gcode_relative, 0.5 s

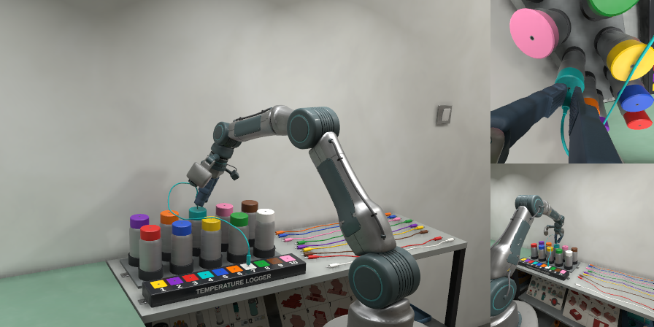R 733 10 195, 30 21 -93, -53 85 2, 11. Base. Camera -544 979 691, 72 -66 -22, -67 -74 3

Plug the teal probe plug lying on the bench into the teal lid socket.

G91 G1 X-0.2 Y-0.5 Z-8.5 A0.5 B-0.1 C-0.5 S0.0
